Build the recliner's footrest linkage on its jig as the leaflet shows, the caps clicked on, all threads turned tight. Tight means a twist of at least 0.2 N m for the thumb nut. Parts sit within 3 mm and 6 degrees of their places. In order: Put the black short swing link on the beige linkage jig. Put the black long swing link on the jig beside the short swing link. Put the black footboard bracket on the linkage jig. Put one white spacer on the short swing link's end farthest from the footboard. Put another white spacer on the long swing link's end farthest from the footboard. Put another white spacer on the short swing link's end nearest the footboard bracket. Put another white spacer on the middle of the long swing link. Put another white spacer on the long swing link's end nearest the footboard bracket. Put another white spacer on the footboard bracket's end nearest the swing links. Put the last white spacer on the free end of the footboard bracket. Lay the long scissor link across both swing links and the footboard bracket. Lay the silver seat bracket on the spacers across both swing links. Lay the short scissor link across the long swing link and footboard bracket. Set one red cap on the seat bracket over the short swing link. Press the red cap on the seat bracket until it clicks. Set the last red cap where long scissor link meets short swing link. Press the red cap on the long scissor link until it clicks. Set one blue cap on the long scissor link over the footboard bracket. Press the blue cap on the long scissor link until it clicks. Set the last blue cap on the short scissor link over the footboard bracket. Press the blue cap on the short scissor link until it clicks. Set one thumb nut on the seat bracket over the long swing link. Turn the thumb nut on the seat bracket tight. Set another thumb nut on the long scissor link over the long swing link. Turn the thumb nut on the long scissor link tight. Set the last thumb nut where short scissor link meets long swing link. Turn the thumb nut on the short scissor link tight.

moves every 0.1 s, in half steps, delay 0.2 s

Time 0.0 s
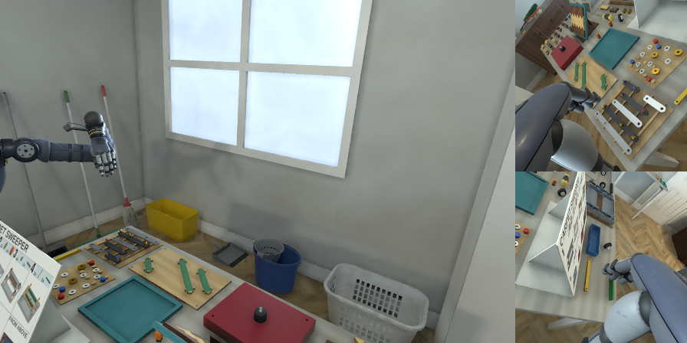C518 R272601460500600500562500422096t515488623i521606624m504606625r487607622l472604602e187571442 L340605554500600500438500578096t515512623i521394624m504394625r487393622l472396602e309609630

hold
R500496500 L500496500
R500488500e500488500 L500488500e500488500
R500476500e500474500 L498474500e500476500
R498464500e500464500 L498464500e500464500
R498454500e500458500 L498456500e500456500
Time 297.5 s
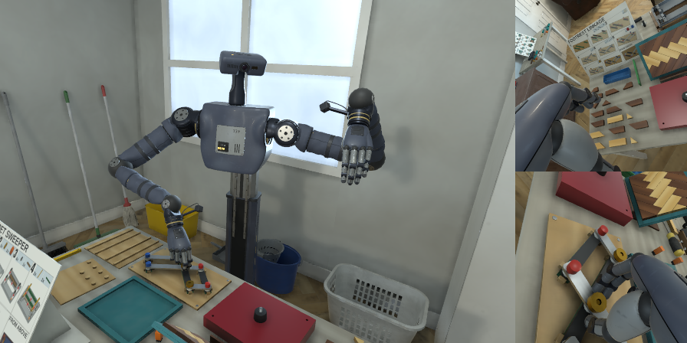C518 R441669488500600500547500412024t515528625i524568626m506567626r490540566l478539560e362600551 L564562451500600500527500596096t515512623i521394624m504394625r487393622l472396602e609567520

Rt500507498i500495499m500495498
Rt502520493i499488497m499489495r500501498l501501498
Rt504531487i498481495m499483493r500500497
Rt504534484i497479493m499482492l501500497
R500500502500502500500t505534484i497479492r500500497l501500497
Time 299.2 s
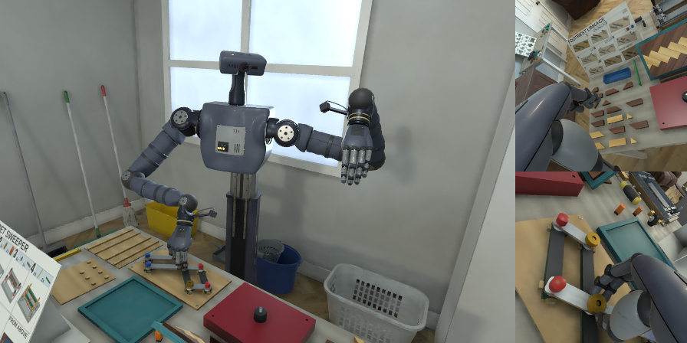C518 R441669488500600499482499402012t505536622i524563625m506563626r490542556l478542551e375615555 L564562451500600500527500596096t515512623i521394624m504394625r487393622l472396602e609567520

R508500506502538500500t513529487i497484495m499482491
R508500506502538500500
R508502506502538500500
R508502506502538500500
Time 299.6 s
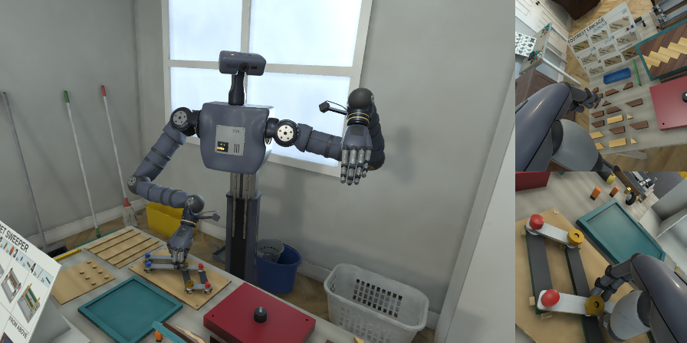C518 R441669487500600498456498410002t499545618i524560625m506565626r490543556l478542551e382620554 L564562451500600500527500596096t515512623i521394624m504394625r487393622l472396602e609567520

R506504508504538500500t517514494m499480490e542520490
R508502512504536500500t507501500
R506502514504522500500i498491496
R506502516
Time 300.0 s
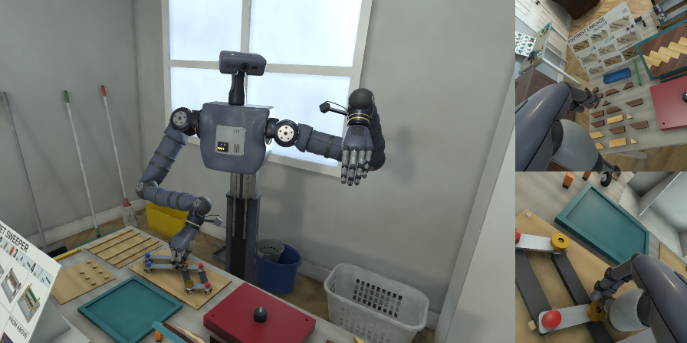C518 R441669486500600498437499423000t514561612i523555623m507564626r490543556l478542551e390624552 L564562450500600500527500596096t515512623i521394624m504394625r487393622l472396602e609567520

hold
R504502516502502500500i499492496
hold
hold
Rt503495503i499496498m498485493r499501498l500501499
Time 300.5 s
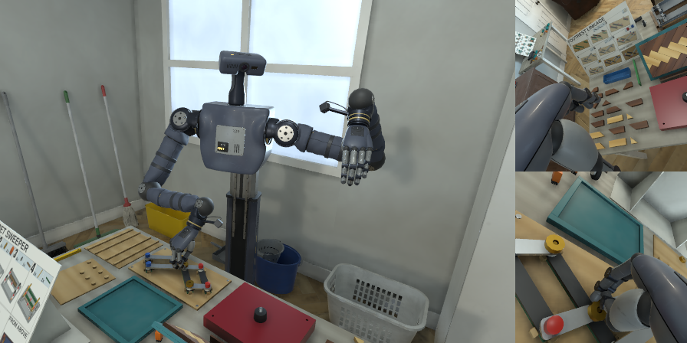C518 R442669486500600498434498425000t514560612i523555623m508564626r490543556l478542551e391624552 L564562450500600500527500596096t515512623i521394624m504394625r487393622l472396602e609567520

Rt502492504i499498500m498486494r499500499
Rt501481508i500505502m498494497r500500503l500499501
Rt500469510i502512503m498502499r500497508l502496506
Rt500466510i502514502m498505499r500497510l502496507
Rt500462510i501510501l501499507
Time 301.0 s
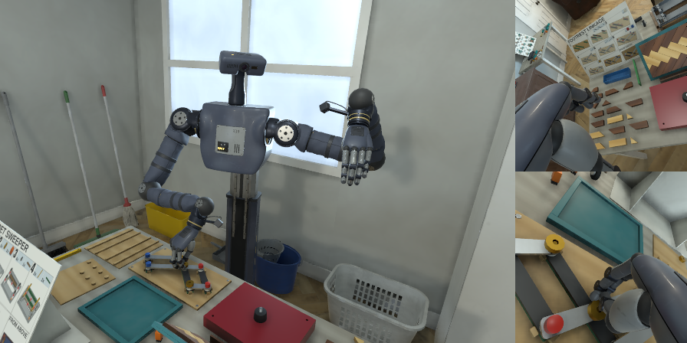C518 R442668486500600498434498425000t514557613i523558624m508566627r490543557l478541551e391624552 L564562450500600500527500596096t515512623i521394624m504394625r487393622l472396602e609567520

Rt499459510r500499504
Rt501459509i499501500
Rt501462508r500500501l500500501
R510514510504490498500t502460507
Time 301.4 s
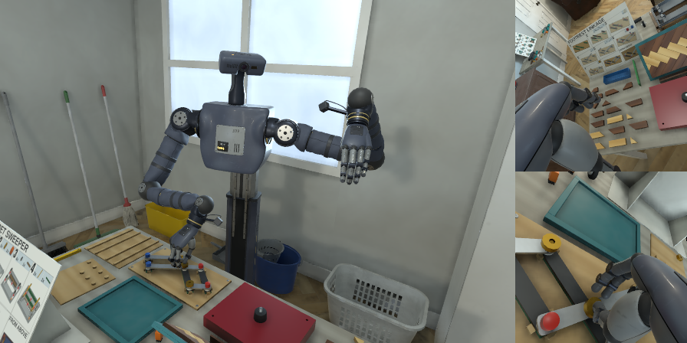C518 R441667487499600498433498425014t515541618i525570626m506570626r490540566l479539559e391624552 L564562451500600500528500596096t515512623i521394624m504394625r487393622l472396602e609567520

R510516512504476498500t503461506
R510518514504466500500t504460504
R510520516504462500500t504459503
R510520516504462498500t504458502
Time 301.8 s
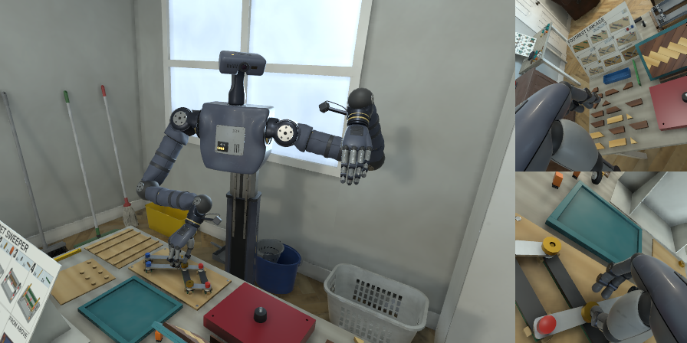C518 R440666486500600498442498419019t515537621i524570626m506570626r490540566l479539559e387622553 L564562451500600500528500596096t515512623i521394624m504394625r487393622l472396602e609567520

R508520516504462498500t504457502e462480508
R510520518504446500500t503456502e448468506
R510522520504416500500e430448507
R508522522506396500500t502457501e420430503
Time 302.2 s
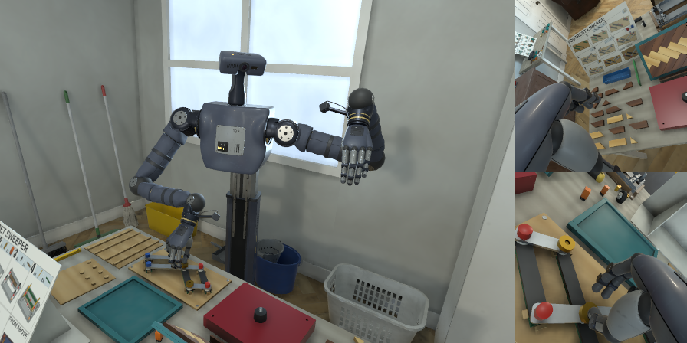C518 R440666486500600498467498406022t517534621i524570626m506570626r490540566l479539559e377616553 L564562451500600500527500596096t515512623i521394624m504394625r487393622l472396602e609567520

R504524526506390500500t501456501e426420491
R500522526504414500500t497482504i500493500m500494500e448434488
R492514508498460498500t496495499 L496498502
Rt497501499i500493499m500494500
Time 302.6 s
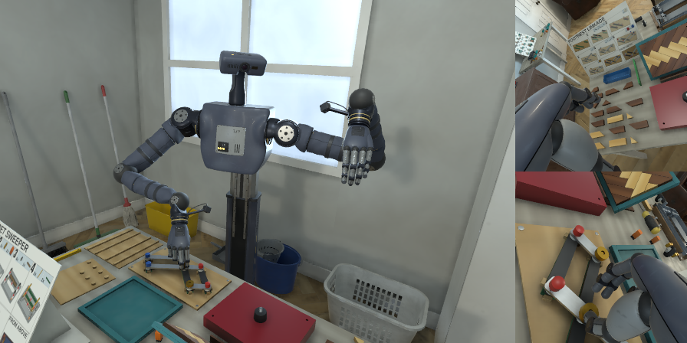C518 R441668488499600500544500410052t518502625i524569626m506569626r490540566l479539559e363601550 L565562451500600500527500596096t515512623i521394624m504394625r487393622l472396602e609567520

R500502500t498499499i499497499m500499500 L502500498
Rt499505500
hold
Rt500506500
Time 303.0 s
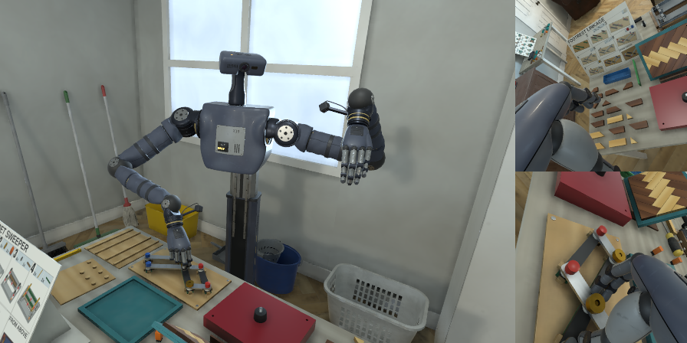C518 R441668488500600500547499412045t515505625i524566626m506565626r490540566l479539559e362600550 L564562451500600500527500596096t515512623i521394624m504394625r487393622l472396602e609567520

Rt500507499m500500499
Rt500508499
Rt500508500
Rt500506500
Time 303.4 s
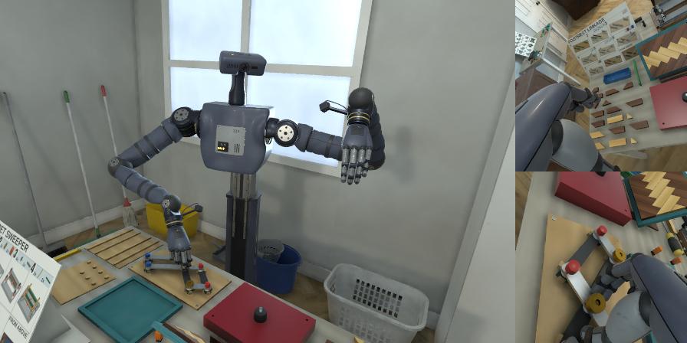C518 R441668488500600499547499412037t515514624i524567626m506566625r490540566l479539559e362600550 L564562451500600500527500596096t515512623i521394624m504394625r487393622l472396602e609567520

Rt500505500
Rt500505500
Rt500505500
Rt500504500
